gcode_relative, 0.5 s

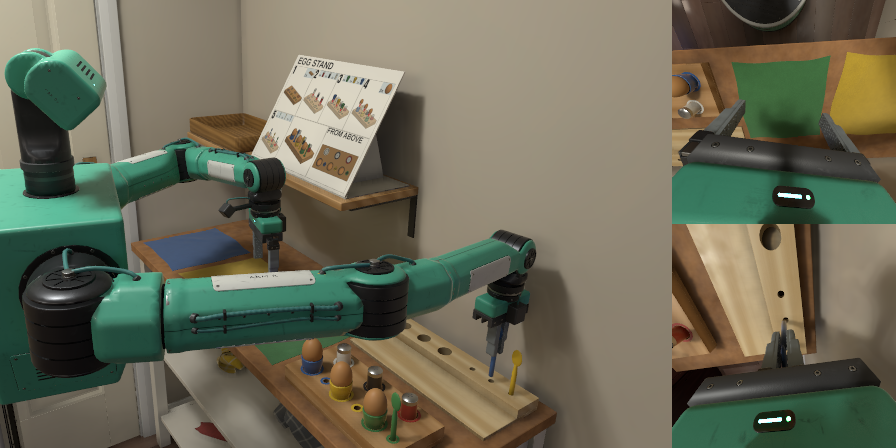R 818 -187 107, -1 0 -100, 97 23 -1, 9. L 460 200 178, 0 0 -100, 0 100 0, 110. Base. Camera 116 -977 741, 38 86 -35, 92 -39 3

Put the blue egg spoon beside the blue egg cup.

T1 G91 G1 X-58.8 Y14.9 Z35.5 A0.0 B0.0 C0.0 S6.2
